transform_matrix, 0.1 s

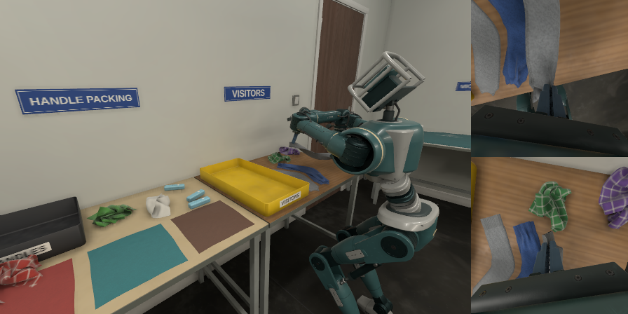R 595 -128 939, 25 12 -96, 43 -90 0, 4. L 284 -127 936, 0 -1 -100, -46 -89 1, 3. Base. Camera -289 1059 1287, 76 -58 -30, -61 -79 -2
right matrix: 0.868 0.426 0.254 0.595 0.408 -0.905 0.123 -0.128 0.283 -0.003 -0.959 0.939; gripper: 0.004
left matrix: 0.888 -0.460 -0.005 0.284 -0.460 -0.888 -0.010 -0.127 0.000 0.011 -1.000 0.936; gripper: 0.003
base: 0.000 0.000 0.000

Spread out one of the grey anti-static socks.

right matrix: 0.863 0.426 0.271 0.595 0.406 -0.905 0.131 -0.108 0.301 -0.003 -0.954 0.954; gripper: 0.005
left matrix: 0.888 -0.459 -0.007 0.285 -0.459 -0.888 -0.007 -0.107 -0.003 0.010 -1.000 0.950; gripper: 0.006
